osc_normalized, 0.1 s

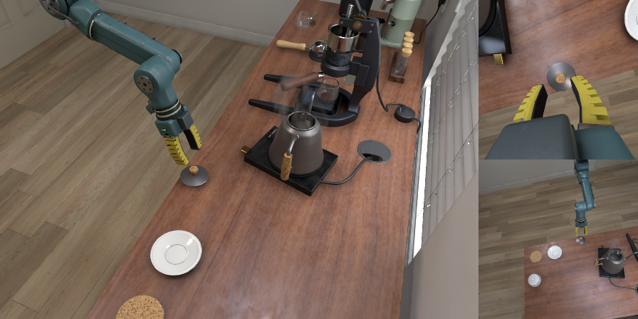R 273 -65 86, 33 0 -95, -4 -100 -1, 47. Base. Camera 650 -652 789, -26 64 -72, 92 39 2

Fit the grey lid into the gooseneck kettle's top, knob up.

[-0.004, -0.001, 0.002, 0.000, 0.000, 0.000, -0.01, 0.000, 0.000, 0.000]
